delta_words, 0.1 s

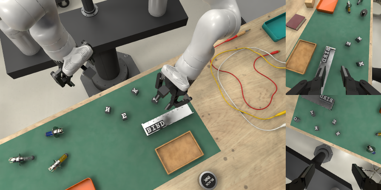R -192 660 315, 9 100 1, -63 6 -77, 85. L 77 730 247, -36 88 -32, -68 -1 73, 38. Camera 1717, 0 94 34, 100 0 0

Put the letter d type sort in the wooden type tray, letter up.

R right 0 tipaway 0 L left 1 down 24 near 22 tipnear 3 cw 8 tipleft 2
